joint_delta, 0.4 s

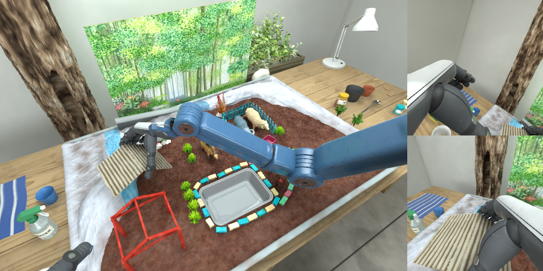R joints 26 13 -8 96 12 -68 55, 896 -234 161, 35 47 -81, 83 -55 4, 136, tips 22 -23 169, 30 160 171, 5 154 175, -18 156 169, -40 148 145. L joints 28 27 -12 116 40 -55 59, 808 140 407, 38 -79 -48, -92 -27 -29, 136, tips 21 15 175, 30 -148 177, 6 -149 178, -18 -150 173, -40 -147 146. Torso joints 466. Camera 496 172 763, 23 -68 -70, -96 -29 -3

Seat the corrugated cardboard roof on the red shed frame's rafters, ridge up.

R554492407568403339630500t497507502i500487504m501497500r500497501l500500500 L500500500501500500500500
